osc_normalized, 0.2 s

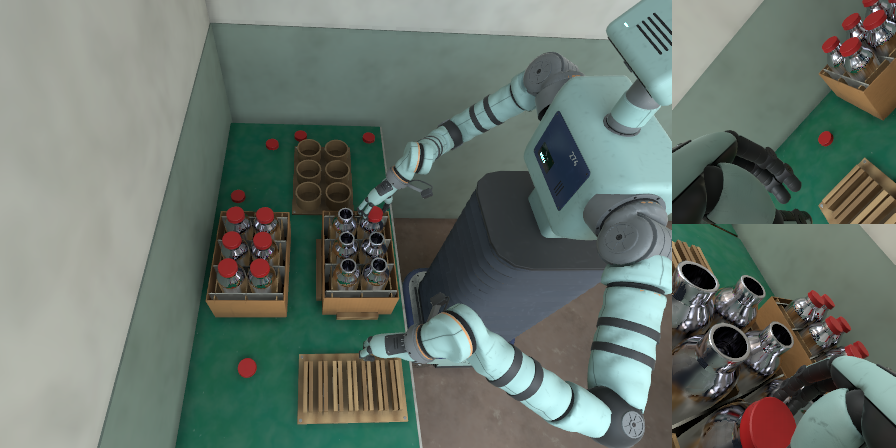R 460 -36 202, 1 -1 -100, 93 37 1, 45, tips 13 10 105, 20 67 105, 4 67 105. L 502 376 311, 0 1 -100, -100 0 0, 16, tips 12 -26 105, 20 -54 105, 5 -54 106. Base. Camera 640 567 1086, -7 -54 -84, -100 3 6

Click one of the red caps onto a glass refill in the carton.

[0.000, 0.000, 0.000, 0.000, 0.000, 0.000, -0.26, 0.000, -0.033, -0.004, 0.000, 0.034, 0.000, 0.006, 0.031, 0.000, 0.000, 0.000, 0.000, 0.000, 0.000, 0.000, 0.62, 0.000, 0.000, 0.000, 0.000, 0.000, 0.000, 0.000, 0.000, 0.000, 0.000, 0.000, 0.000]
